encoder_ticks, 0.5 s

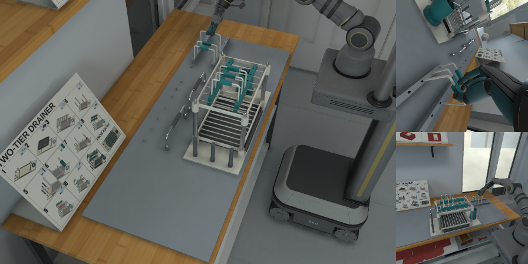R joints 10 59 2 47 42 68 -120, 653 20 130, 34 0 -94, 0 100 0, 8, tips 13 29 104, 20 49 105, 5 50 105. Torso joints 577. Base. Camera 159 1435 1141, 25 -63 -74, -93 -36 0
2162,2718,2070,2585,2523,2819,681,8,13,29,104,20,49,105,5,50,105,577,0,0,2048

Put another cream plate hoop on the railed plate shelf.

2160,2441,2082,2833,2515,2829,716,0,14,40,101,19,43,103,5,45,103,577,0,0,2048
